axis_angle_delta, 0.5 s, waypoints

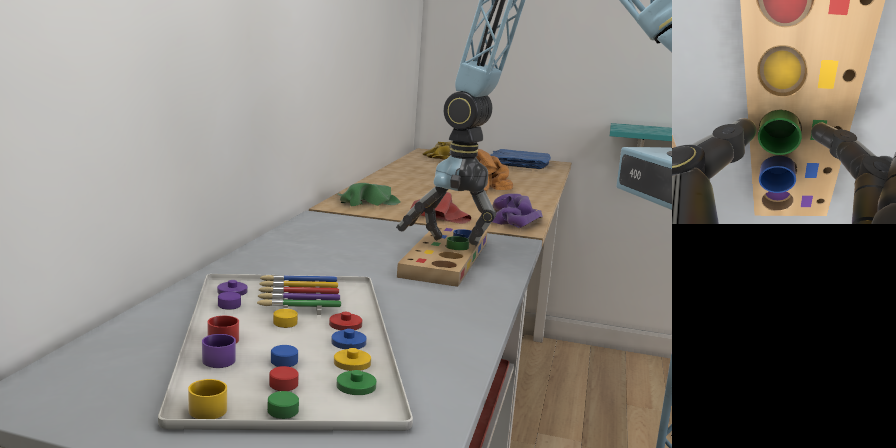R 391 -379 67, 1 -3 -100, 86 -51 2, 59, tips 0 -42 176, 30 118 163, 0 40 178, -30 114 165. Base. Camera 962 1182 510, -18 -95 -25, -98 18 4

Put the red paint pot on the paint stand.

position: 15.1 11.5 1.3; rotation: 0.22 0.83 0.52 0.1; gripper: 6.2; thumb: 0.0 -0.2 0.0; index: 0.0 0.8 -0.7; middle: 0.0 0.1 0.0; ring: 0.0 1.0 -0.8
base: 0.0 0.0 0.0
